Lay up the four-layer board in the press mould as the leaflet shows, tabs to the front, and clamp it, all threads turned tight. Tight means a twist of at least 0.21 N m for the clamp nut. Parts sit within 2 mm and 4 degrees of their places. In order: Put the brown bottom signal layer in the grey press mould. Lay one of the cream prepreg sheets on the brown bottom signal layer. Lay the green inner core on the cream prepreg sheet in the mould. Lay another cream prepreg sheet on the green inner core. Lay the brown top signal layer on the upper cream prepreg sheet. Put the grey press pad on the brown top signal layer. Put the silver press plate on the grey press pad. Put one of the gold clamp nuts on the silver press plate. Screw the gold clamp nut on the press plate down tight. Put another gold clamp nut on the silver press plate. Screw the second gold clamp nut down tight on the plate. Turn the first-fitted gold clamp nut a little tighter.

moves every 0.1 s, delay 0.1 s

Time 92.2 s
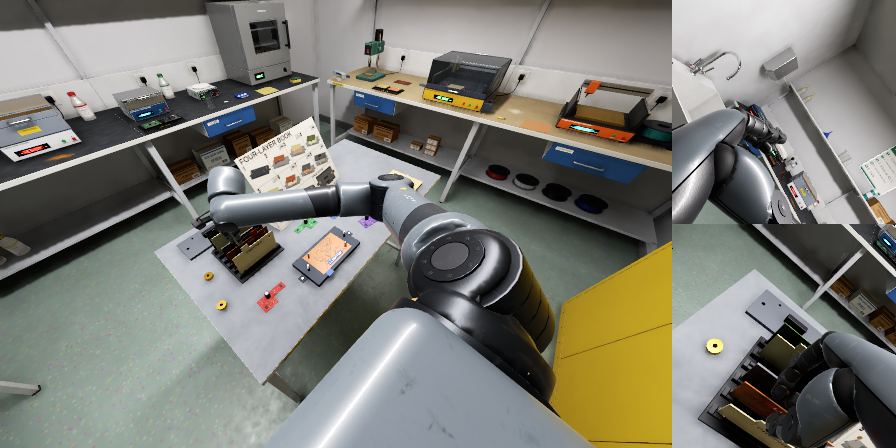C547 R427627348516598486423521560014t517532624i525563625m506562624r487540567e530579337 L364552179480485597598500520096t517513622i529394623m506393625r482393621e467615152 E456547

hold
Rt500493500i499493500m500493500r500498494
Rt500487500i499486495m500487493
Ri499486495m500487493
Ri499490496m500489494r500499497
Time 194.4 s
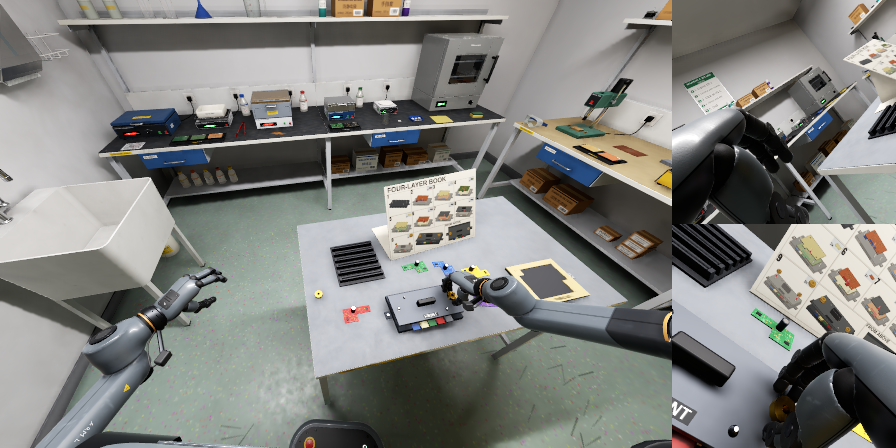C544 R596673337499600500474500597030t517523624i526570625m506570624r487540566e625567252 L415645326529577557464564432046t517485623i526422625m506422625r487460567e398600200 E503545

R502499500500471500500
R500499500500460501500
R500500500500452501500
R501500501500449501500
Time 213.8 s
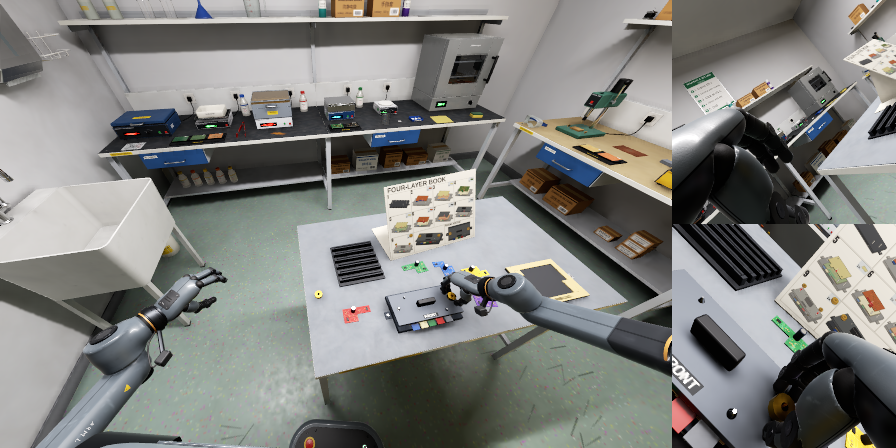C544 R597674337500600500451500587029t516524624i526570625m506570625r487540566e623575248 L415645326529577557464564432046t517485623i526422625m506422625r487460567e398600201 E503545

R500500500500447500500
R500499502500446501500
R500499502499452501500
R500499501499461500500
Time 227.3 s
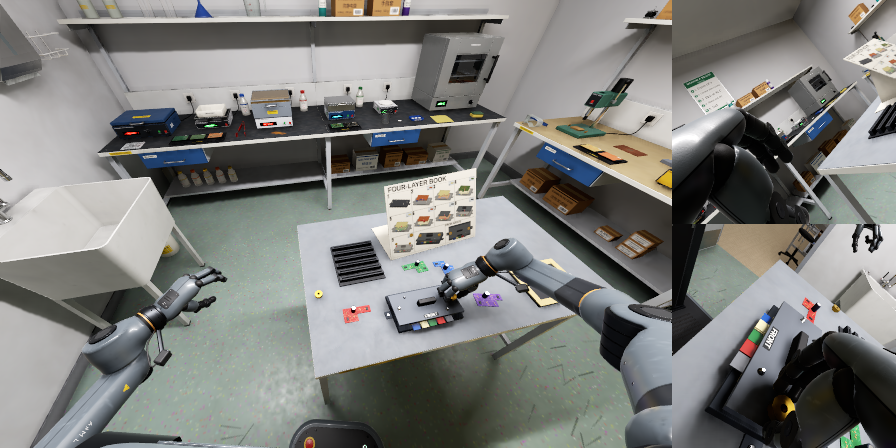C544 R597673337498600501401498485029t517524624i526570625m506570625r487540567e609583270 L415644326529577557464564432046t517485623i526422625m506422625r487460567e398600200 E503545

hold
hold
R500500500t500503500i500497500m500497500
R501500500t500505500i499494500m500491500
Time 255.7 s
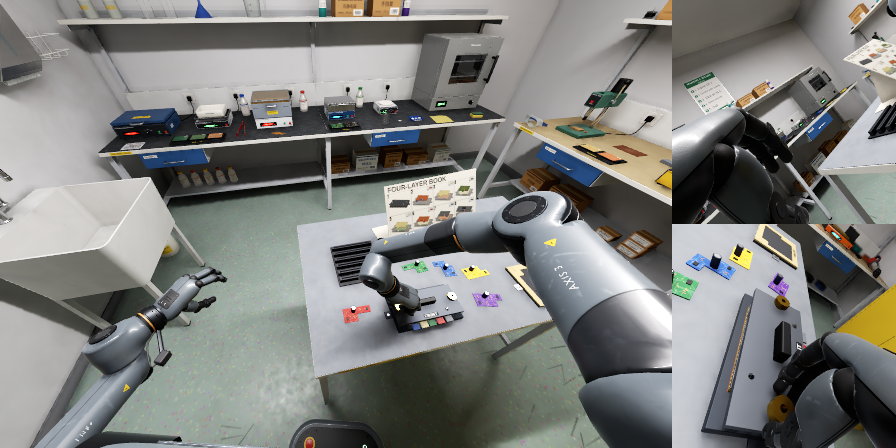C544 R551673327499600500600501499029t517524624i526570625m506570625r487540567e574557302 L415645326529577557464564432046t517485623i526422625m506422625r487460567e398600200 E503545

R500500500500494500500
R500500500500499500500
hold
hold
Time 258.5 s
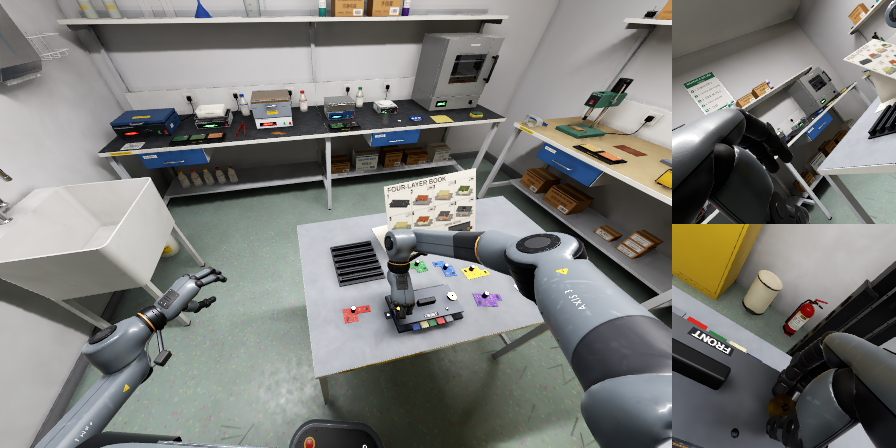C544 R551673327498600500484500401017t516530623i525564624m506564624r487542557e586574293 L414644326529577557464564432046t517485623i526422625m506422625r487460567e398600200 E503545

R499500499500553500500m500485493r500501499
R499500499500552500500
R499500499500552501500
R499500499501552501500e537494469
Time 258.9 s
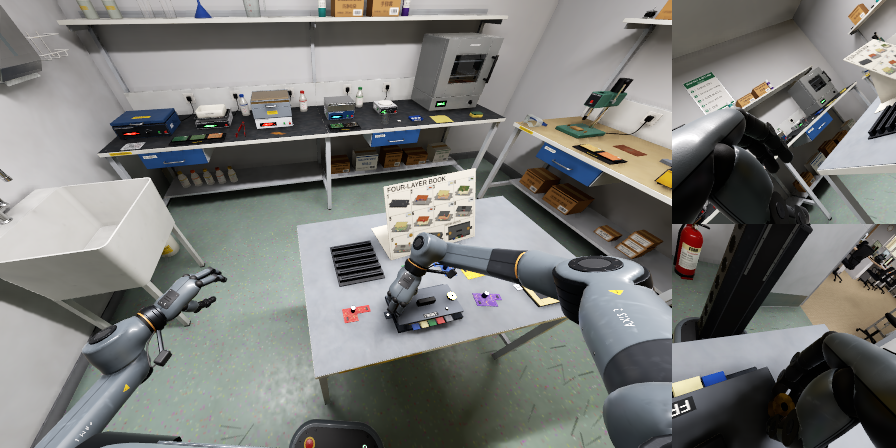C544 R551673327499600500417499444017t516530623i525564624m506563624r486542556e602575282 L414644326529577557464564432046t517485623i526422625m506422625r487460567e398600200 E503545

R499500499501553500500
R498500500500553500500
R498500500500553501500
R498500500500553500500
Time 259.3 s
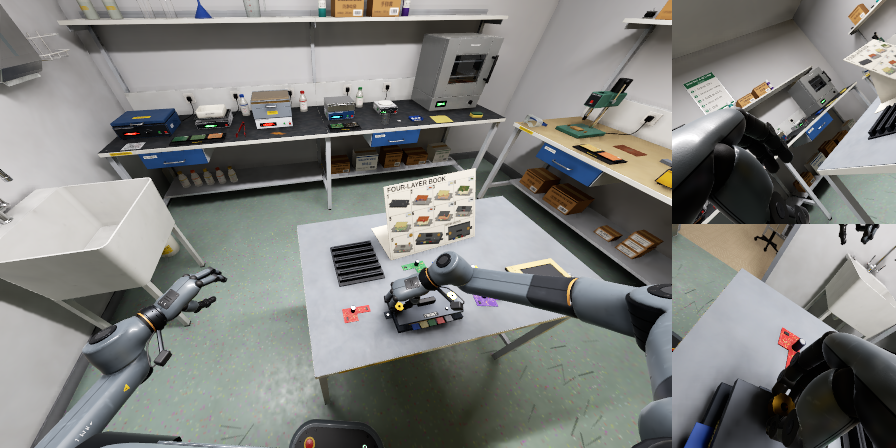C544 R551673327499600500402499522017t516529623i525564624m506563624r486542556e615571269 L414644326529577557464564432046t517485623i526422625m506422625r487460567e398600200 E503545

R498500501500553500500t506532487m500486494
R496500501501552500500
R496500502501553501500e489473525
R497500502501553500500
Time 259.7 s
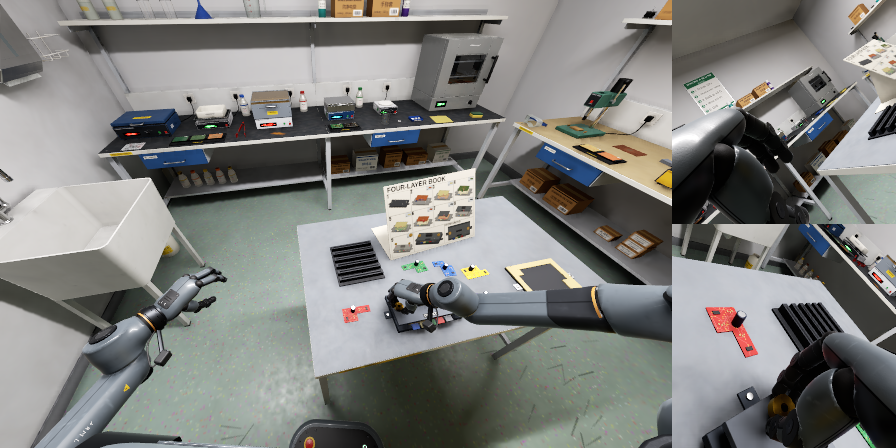C544 R550673327497600500449499586018t516529623i525563624m506562624r486542556e615561273 L414644326529577557464564432046t517485623i526422625m506422625r487460567e398600200 E503545

R498500502500553499500t506532487i499485495m500488495
R498500502499552499500e483513517
R499500501499552498500
R499500501500552498500t506530488i499485495m500488495e477524517
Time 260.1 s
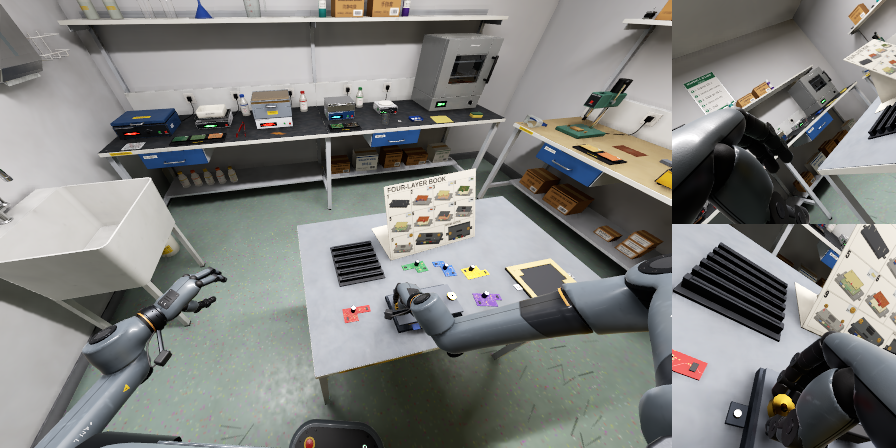C544 R551674327497600499528501596018t516529623i525564625m506563624r486542556e609566280 L415645326529577557464564432046t517485623i526422625m506422625r487460567e398600200 E503545

R499500502500553499500
R499500502500553499500t505529489i499485495m500489495e474526514
R499500501500551499500 L501500500
R499500501500545499500t504529489e478520508
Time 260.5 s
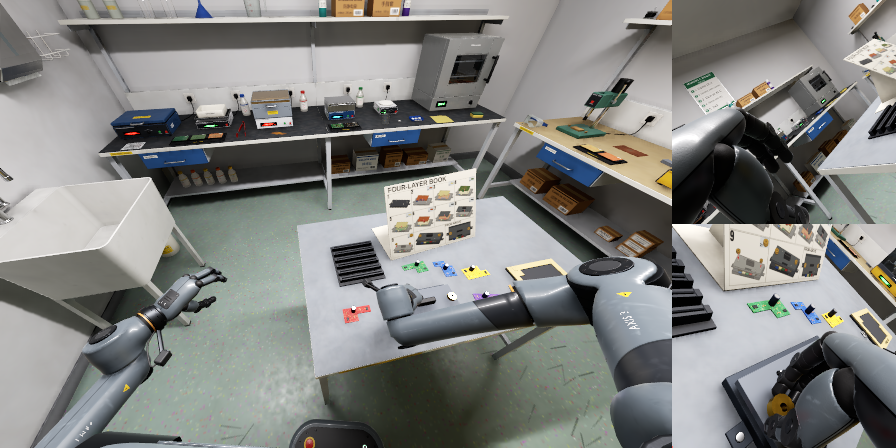C544 R551673327498600500589502546018t517529623i525564625m506563624r486542556e599576284 L415645326529577557464564432046t517485623i526422625m506422625r487460567e398600200 E503545

R499501501499535499500
R499500501499520500500
R500500500500507500500
hold
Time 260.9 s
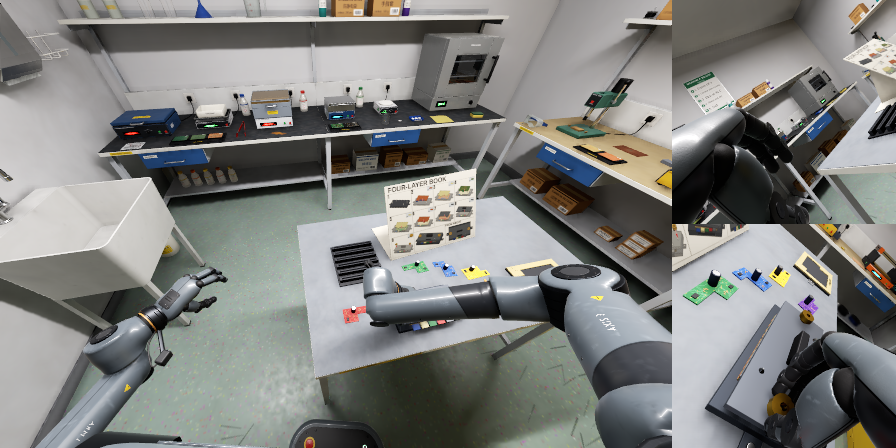C544 R551674327498600500599502514018t517529623i525564625m506563624r486542556e595581285 L415645326529577557464564432046t517485623i526422625m506422625r487460567e398600200 E503545

hold
Rt502522492i499488496m500491496
R500501500500498500500t501508498i500496499m500497499 L499500500
R501501500500486500500t500499500i500501500m500501500
R501500501500471500500t500499500i500501500m500501500
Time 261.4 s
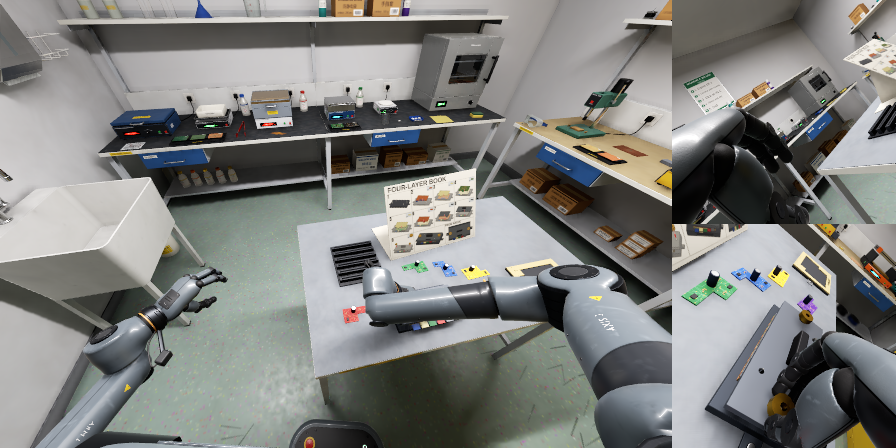C544 R551674327499600500598501518019t518529623i525565625m506564624r486542556e596580285 L415645326529577557464564432046t517485623i526422625m506422625r487460567e398600200 E503545

R500500501500458500500t500498500i500502500m500502500e518480496
R500500501500450501500t500499500i500502500m500502500 L501499500
R500500500500447501500t500496500i500505500m500505500r500499502e523474490
R500500499500447500500t499496500i500503500m500504500r500499505
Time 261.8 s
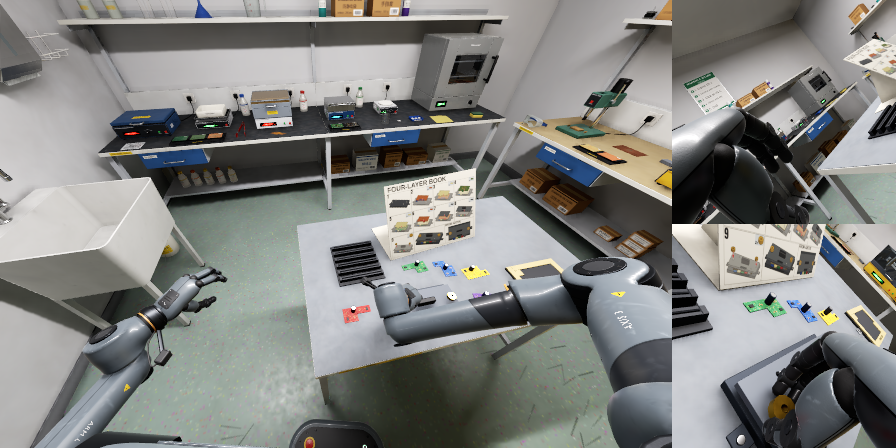C544 R551674327499600499567501574025t518525624i525567625m506566624r486542556e604571283 L415645326529577557464564432046t517485623i526422625m506422625r487460567e398600200 E503545

R500499499500446501500r500499505e522474486
R499499500500445501500t499500500r500499505
R499499500501445501500r500499505e517481485
R499500499500446501500r500499505
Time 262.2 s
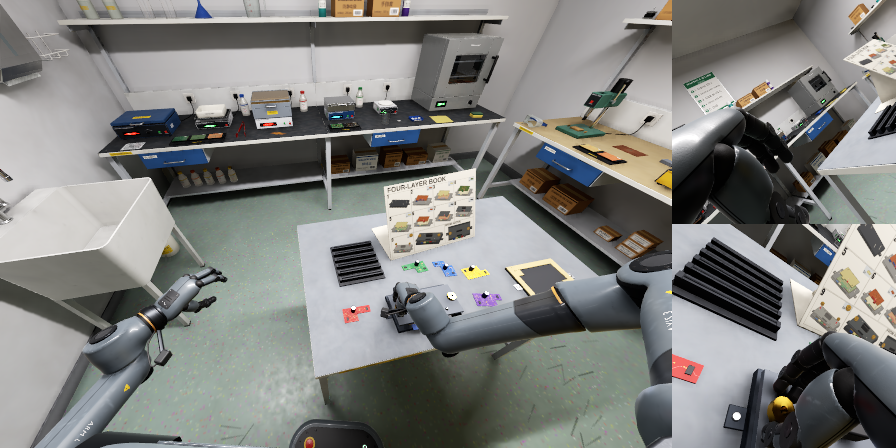C544 R550673328499600500491500600031t517522624i526570625m506569624r487541562e612561277 L415645326529577557464564432046t517485623i526422625m506422625r487460567e398600200 E503545

R500500498500448501500
R501500498499448501500t500501500
R505501499499448500500t500502500
R506500500500448500500e499528490
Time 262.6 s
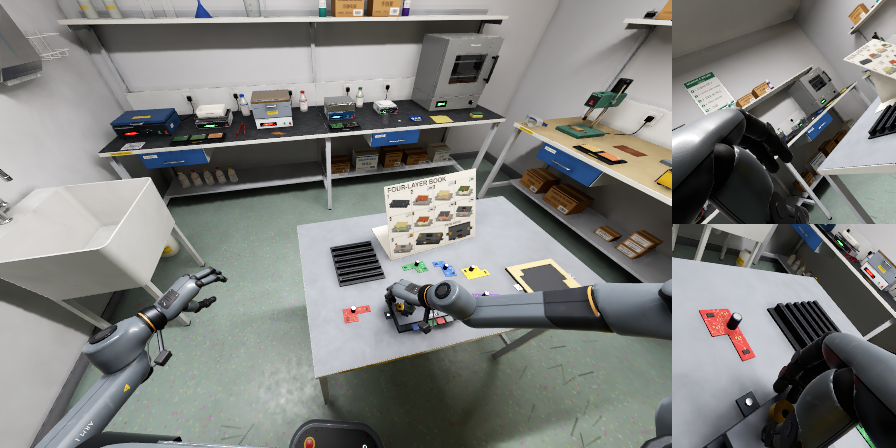C544 R550673327499600500423499563031t517522624i526570625m506570624r487540566e617568267 L415645326529577557464564432046t517485623i526422625m506422625r487460567e398600200 E503545

R503500500500447501500e488519510
R500499502500446501500
R500499501499446500500
R500499501499447500500t500499500
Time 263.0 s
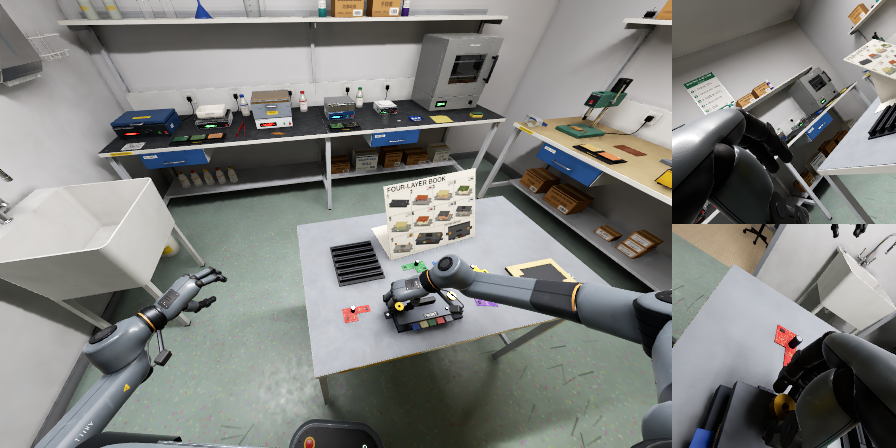C544 R551673327498600501401499487029t517524624i526570625m506570624r487540566e609575275 L415644326529577557464564432046t517485623i526422625m506422625r487460567e398600200 E503545

R500499501500447500500
R500499501500447500500
R500499501500446499500 L500500499
R499499502500447499500
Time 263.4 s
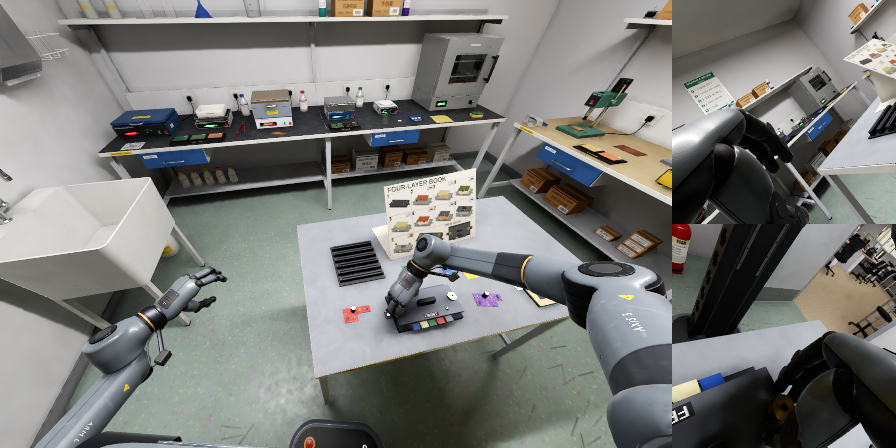C544 R551673327497600501441499419030t517523624i526570625m506570624r487540566e594576288 L415644326529577557464564432046t517485623i526422625m506422625r487460567e398600200 E503545

R499499502500446499500
R499499501500446499500
R499499501500447499500
R499499501500447499500
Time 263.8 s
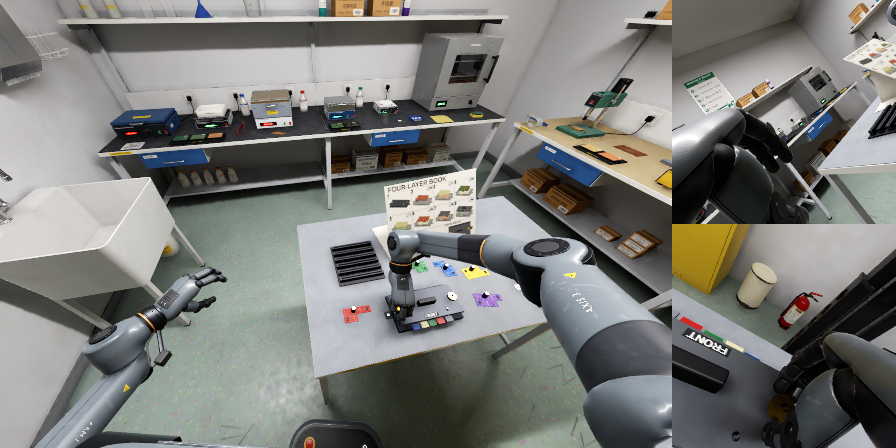C544 R551673327497600500519501402030t517523624i526570625m506570624r487540566e582573296 L415645326529577557464564432046t517485623i526422625m506422625r487460567e398600200 E503545

R499500501500446499500
R499500501500446499500e484479511
R499499501500446499500
R499499500500448499500
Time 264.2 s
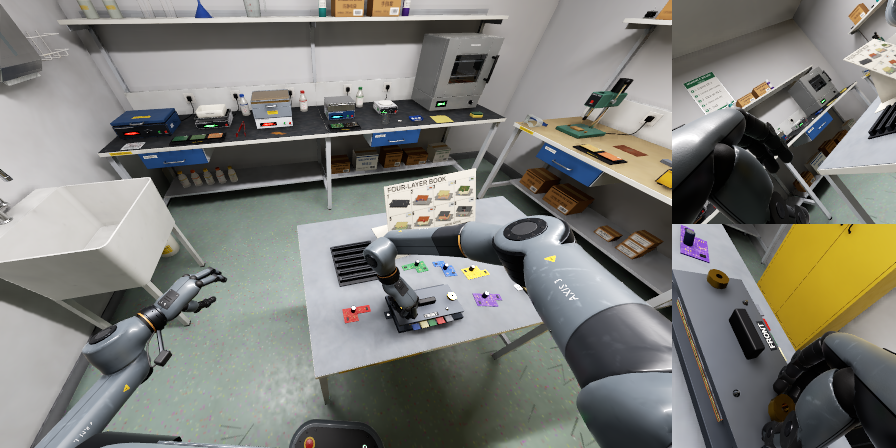C544 R551674327498600500585501447030t517523624i526570625m506570624r487540566e576564300 L415645326529577557464564432046t517485623i526422625m506422625r487460567e398600200 E503545

R499499500500454500500
R499499500500463500500
R500500500500479500500
R500500500500493500500
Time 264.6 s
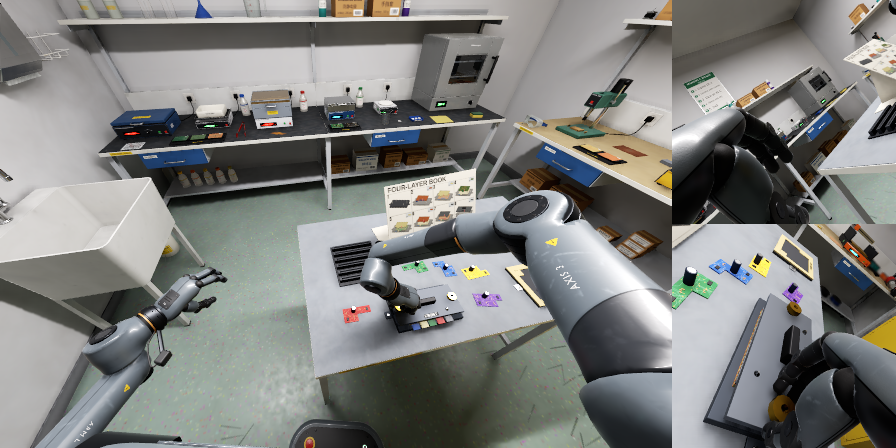C544 R551674327499600499600501508030t517523624i526570625m506570624r487540566e575557302 L415645326529577557464564432046t517485623i526422625m506422625r487460567e398600200 E503545

hold
hold
R499500499t500503500i500497500m500498500
R500500498501500500500t500506500i499494500m500493500
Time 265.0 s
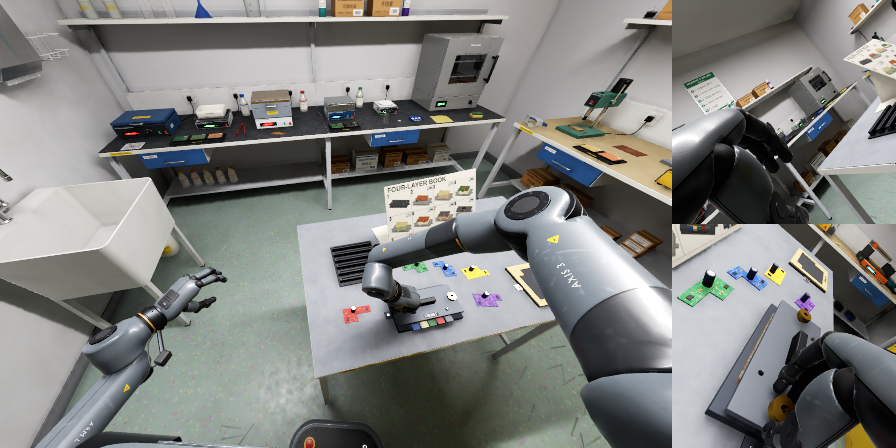C544 R551674327499600499599501511030t517523624i526570625m506570624r487540566e575557302 L415645326529577557464564432046t517485623i526422625m506422625r487460567e398600200 E503545

R500500499m500490500
Rt500505500i499494500m500495500
Rt500502499i500498499m500500499
R500500500500503500500t501515496i499492498m500495497r500500499
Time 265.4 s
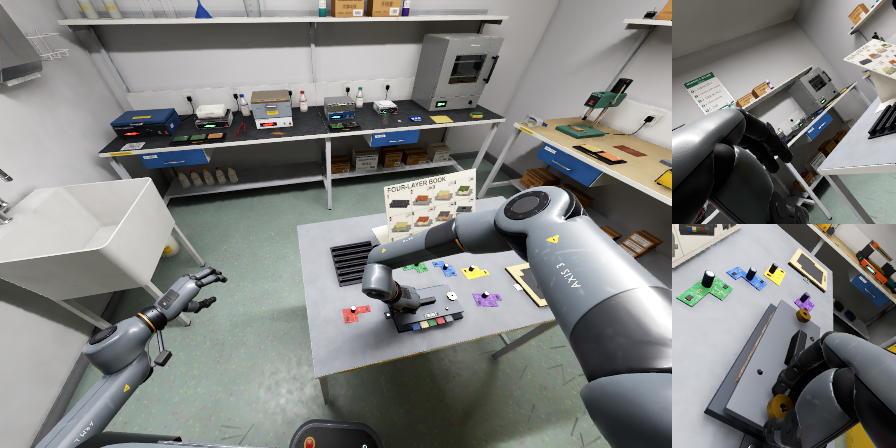C544 R551674327499600500599501511021t517526624i525565625m506564625r487540566e575557302 L415645326529577557464564432046t517485623i526422625m506422625r487460567e398600200 E503545

R500500500500515500500t503527490i499487495m500489495r500500497
R500500500500529500500t503528490i499486495m500488495
R501500500500542500500t504526491r500500497
R501500500500550500500t505528490i499485495m500487495r500500497
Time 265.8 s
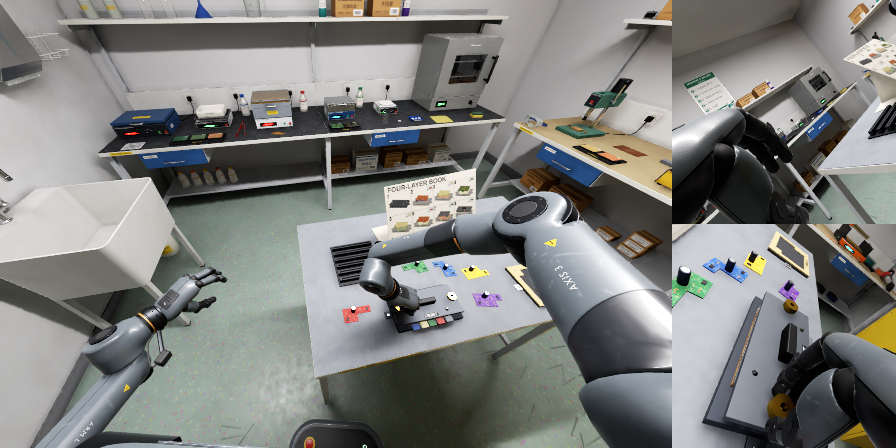C544 R551674327499600500598501479018t516529623i525564625m506563624r487540564e576563301 L415645326529577557464564432046t517485623i526422625m506422625r487460567e398600200 E503545

R500500499500553500500t505531487i499483494m500486494r500500497
R500500499500554501500t506533486m500485493r500500497
R500500499500553501500i499482493r500500497
R500500499500552501500
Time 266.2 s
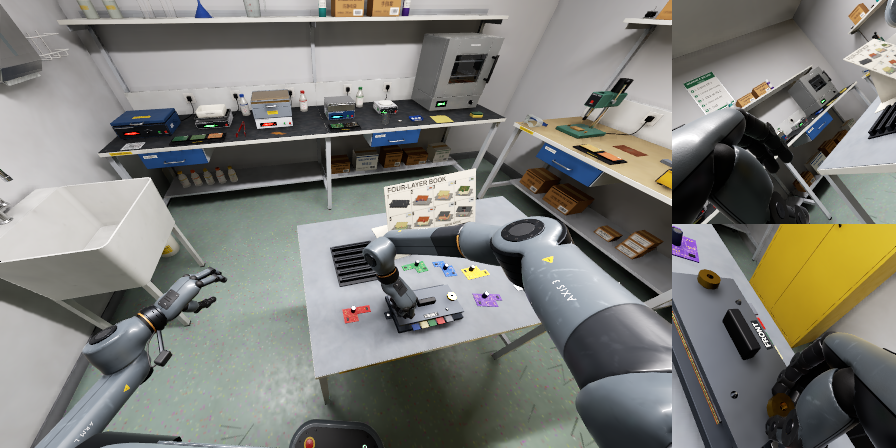C544 R551674327499600500552500414017t516529623i525564625m506563624r487540560e579572297 L414645326529577557464564432046t517485623i526422625m506422625r487460567e398600200 E503545

R500500499501552501500r500501498
R499500499501553501500
R499500499500553501500t505532487i499482494m500487494r500501498
R499500499500552501500e533501480
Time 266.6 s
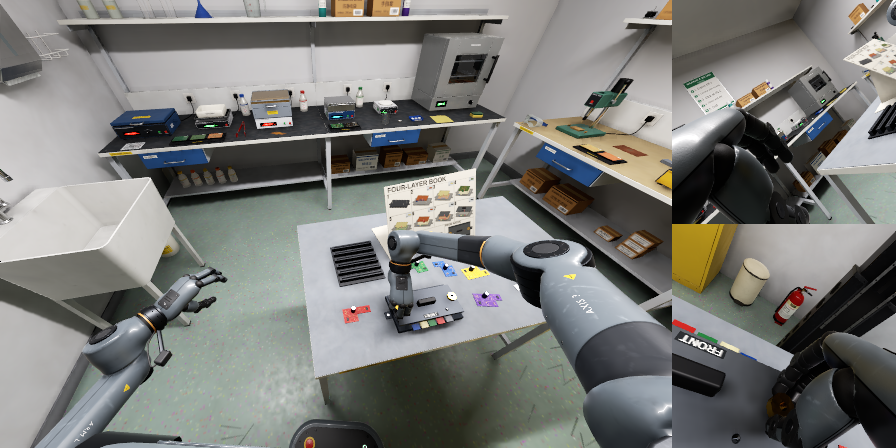C544 R551674327499600501473500404017t516529623i525564625m506562623r487541558e590577290 L414645326529577557464564432046t517485623i526422625m506422625r487460567e398600200 E503545

R499500499500553500500
R498500499500553500500t505530488i499483494m500488495r500502499
R498500499501553501500
R498500499501553501500
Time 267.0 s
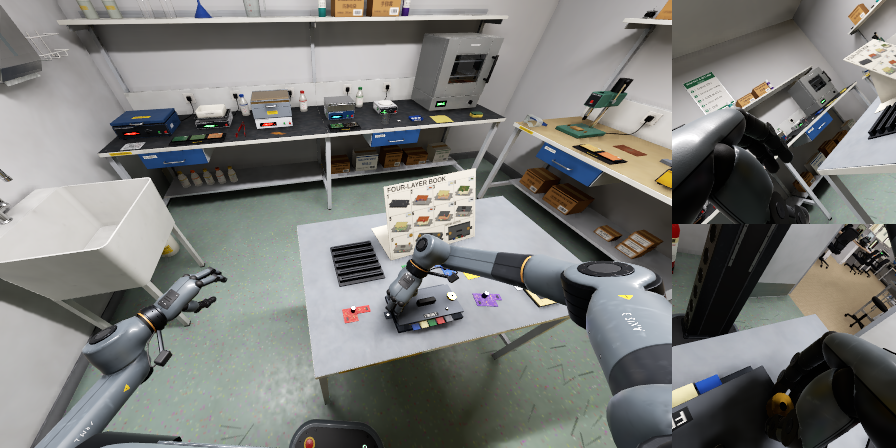C544 R551673327500600500411500454017t517529623i525564625m506562623r486542556e606575278 L414645326529577557464564432046t517485623i526422625m506422625r487460567e398600200 E503545

R498500499501553501500
R498500500501552501500
R497500500501553500500t505529488i499484494m500489495
R496500500501552500500
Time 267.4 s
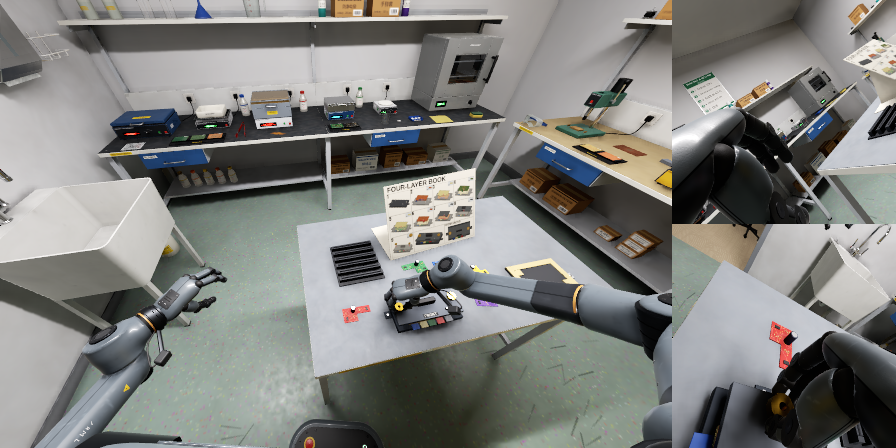C544 R551673328499600500406499533017t517529623i525564625m506562624r486543556e616571267 L414645326529577557464564432046t517485623i526422625m506422625r487460567e398600201 E503545

R495499501501550501500e497469517
R496499501501548501500t505531488e489473525
R497499501501549500500t506533487e486487523
R497499501501550499500
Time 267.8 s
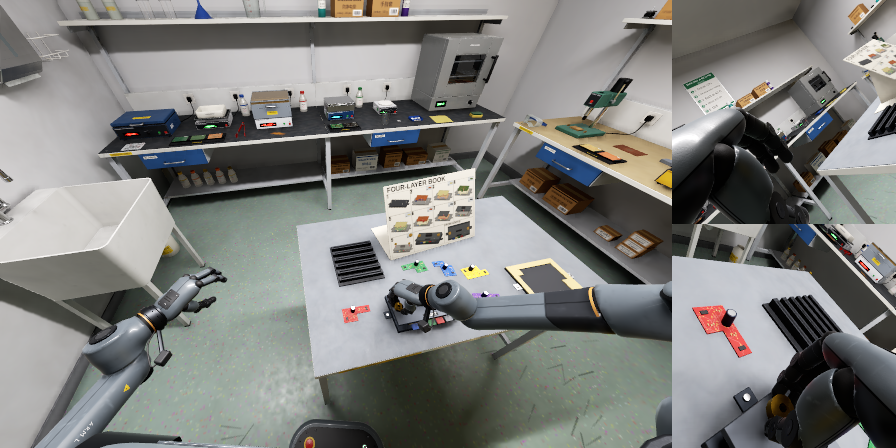C544 R550674327498600500456499590018t516528623i525563624m506561623r486543556e613561275 L414645326529577557464564432046t517485623i526422625m506422625r487460567e398600200 E503545

R498500501500552499500e484512517
R498500501500553499500
R498500501500553499500e478522517
R498500501500553499500
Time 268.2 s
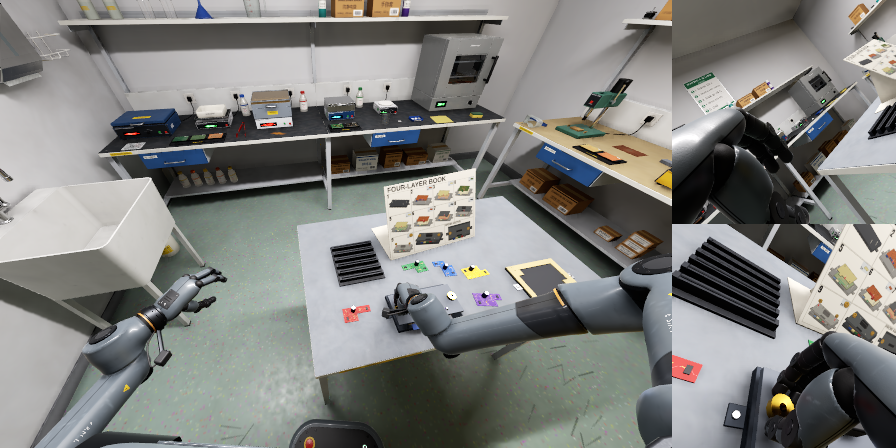C544 R551674327498600500535501594017t516528623i525563624m506561623r486543556e607568281 L415644326529577557464564432046t517485623i526422625m506422625r487460567e398600201 E503545

R498500501500552499500e475526513
R498500501500552499500
R499500501500547499500e478522508 L501500501
R499500501500539499500
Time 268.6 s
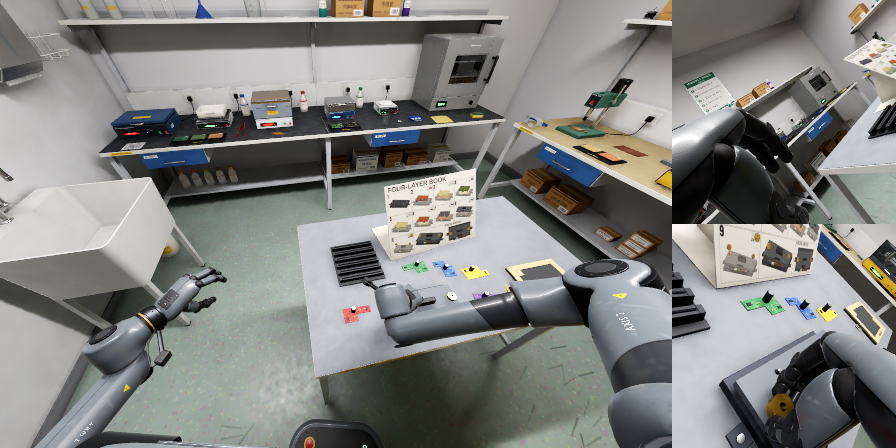C544 R551674327498600500591502541017t517529623i525564624m506562623r486543556e598579285 L415645326529577557464564432046t517485623i526422625m506422625r487460567e398600200 E503545

R499500501500523499500i499483494m500488495
hold
R500500501500501500500
hold
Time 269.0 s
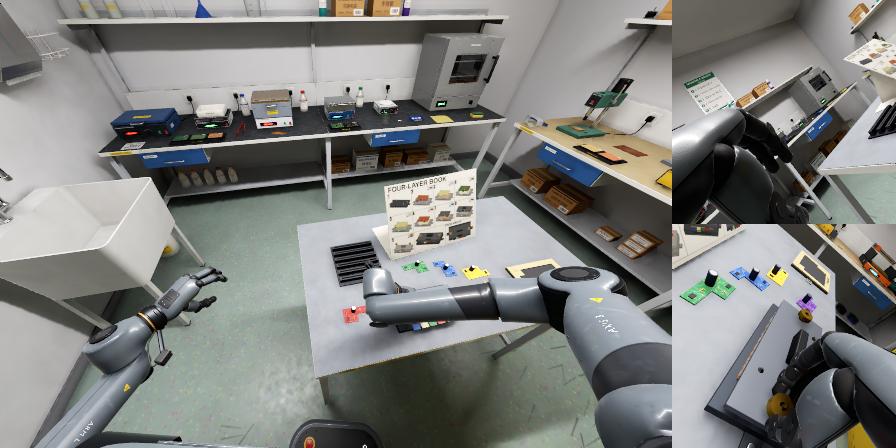C544 R551674327499600500599501513017t517529623i525564624m506562624r486543556e595581285 L415644326529577557464564432046t517485623i526422625m506422625r487460567e398600200 E503545

Rt505527490i499485495m500490496
R500500500t502512497i499494498m500496498
Rt500499500i500501500m500501500 L500500500
R500501500501489500500t500499500i500501500
R500501501501474500500t500498500i500502500m500502500e509488499
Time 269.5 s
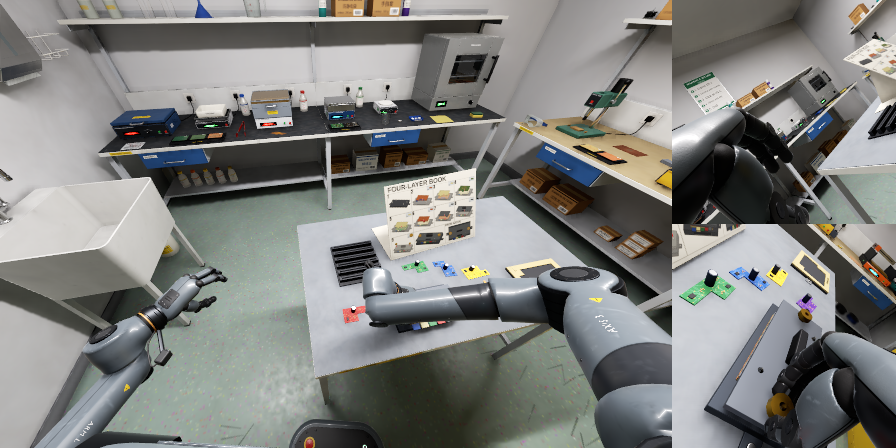C544 R551674327499600501599501515020t517527624i525566625m506563624r486543556e596581285 L415644326529577557464564432046t517485623i526422625m506422625r487460567e398600200 E503545

R500500501500460500500t500498500i500502500m500502500
R499500501500451500500t500496500i500504500m500504500e520478494 L500500500
R499500500500447500500t500496500m500505500r500499505
R500500500500446500500i500503500r500497506e523473489
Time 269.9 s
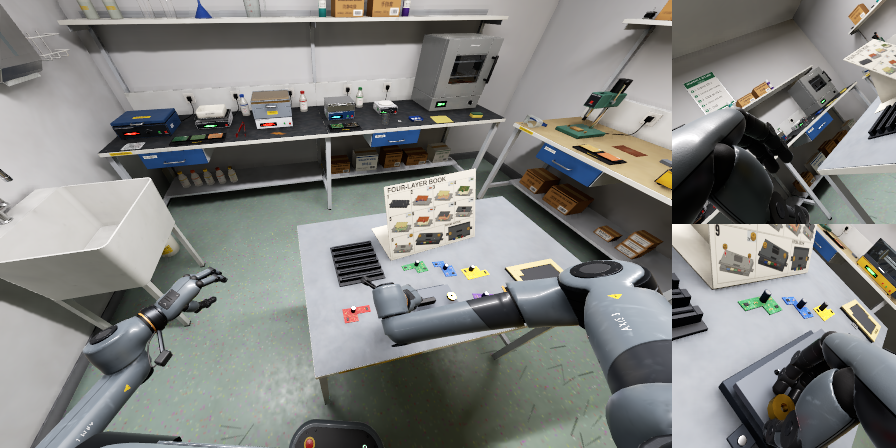C544 R551674327499600501571500571027t517524624i525569625m506566624r486543556e604572283 L415645326529577557464564432046t517485623i526422625m506422625r487460567e398600200 E503545

R500499499500446500500t500499500i500501500r500499506
R499499499500446500500t500501500r500499505e519475487
R499500500500446500500r500499505
R499500500500446501500
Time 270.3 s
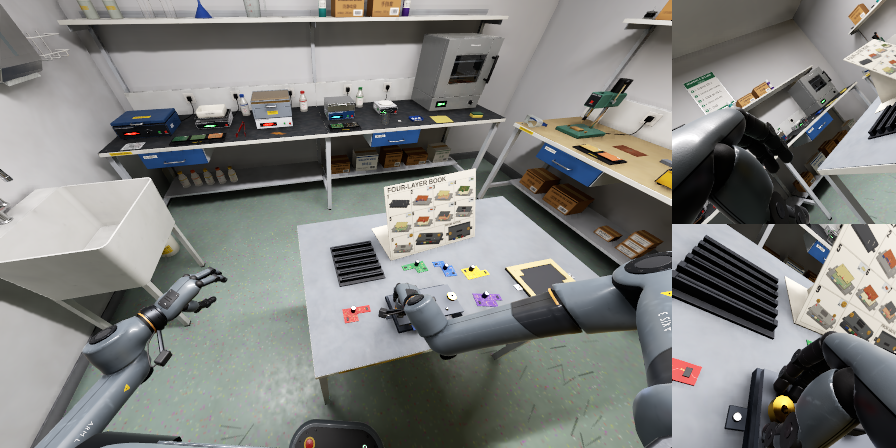C544 R550674328499600501496499600031t517523624i526570625m506570624r487541563e611562278 L415645326529577557464564432046t517485623i526422625m506422625r487460567e398600200 E503545

R500499499500449501500
R502500499499452500500
R503501499499452499500
R505500500499449499500e504532481
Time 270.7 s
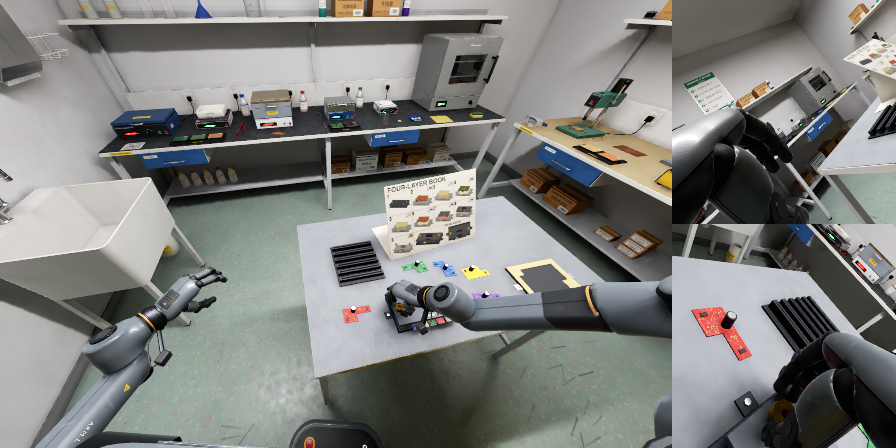C544 R550674327499600501427499569031t517523624i526570625m506570624r487540566e617567268 L415645326529577557464564432046t517485623i526422625m506422625r487460567e398600200 E503545

R504500501499447500500t499501500e493525499
R501500501499446501500e483517517
R500499502499447501500
R500499503499447501500
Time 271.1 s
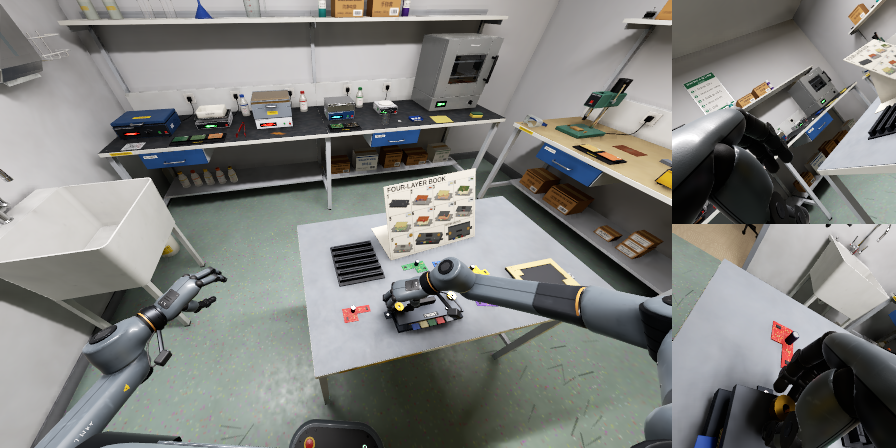C544 R551673327499600501400500495030t517524624i526570625m506570624r487540566e611575273 L414644326529577557464564432046t517485623i526422625m506422625r487460567e398600200 E503545

R499499502500446500500
R499500501500447499500
R500500501499447499500
R500499502499446499500
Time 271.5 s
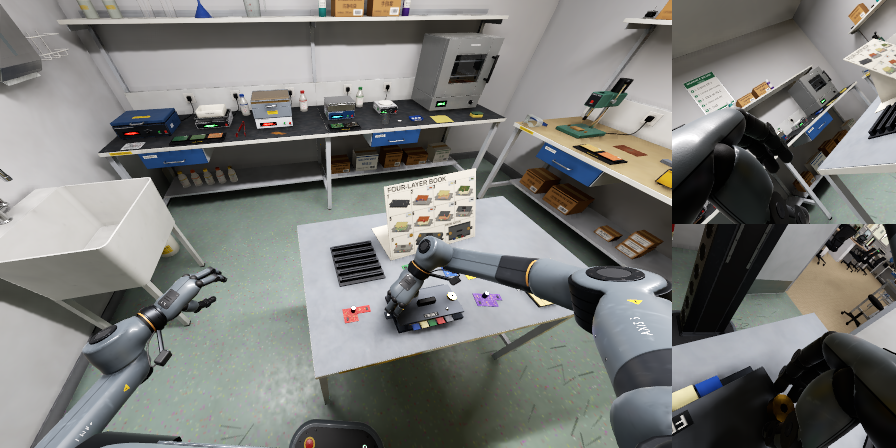C544 R551673327498600501436500423030t517524624i526570624m506570624r487540566e596577287 L415644326529577557464564432046t517485623i526422625m506422625r487460567e398600200 E503545

R499499502500446499500
R498500502500446499500
R498500501500446499500
R499499501500447499500
